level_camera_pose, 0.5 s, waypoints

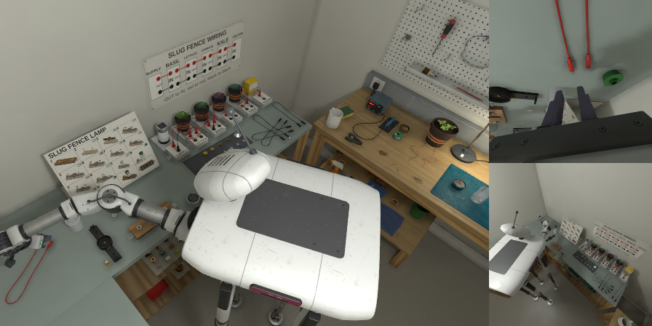R -681 1234 615, 9 84 54, -99 1 14, 24. Base. Camera 2166, 7 76 65, 100 -9 0
R330809404509584554401501514024 B500500500

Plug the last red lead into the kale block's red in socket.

R328812404508584554401500514024
